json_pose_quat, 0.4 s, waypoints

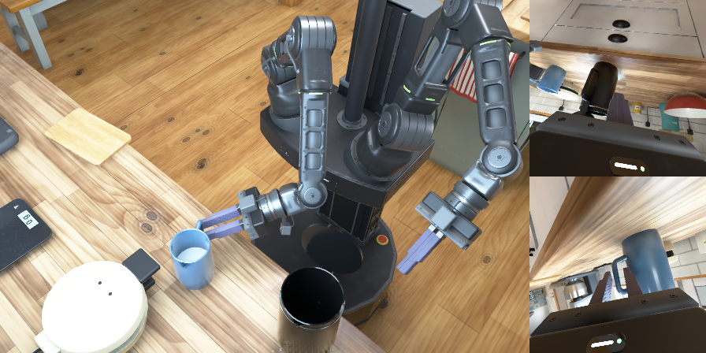R 554 -2 971, 78 -55 -31, 60 80 7, 26. L 397 408 1088, 75 -13 -64, 18 98 0, 0. Camera 918 515 1900, -48 -43 -77, -68 74 0
{"right": {"position": [0.554, -0.002, 0.971], "rotation": [0.567, 0.272, 0.761, -0.160], "gripper": 0.026}, "left": {"position": [0.397, 0.408, 1.088], "rotation": [0.421, 0.081, 0.903, -0.036], "gripper": 0.000}}

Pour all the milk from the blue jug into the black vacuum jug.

{"right": {"position": [0.556, -0.004, 0.970], "rotation": [0.566, 0.272, 0.762, -0.159], "gripper": 0.000}}
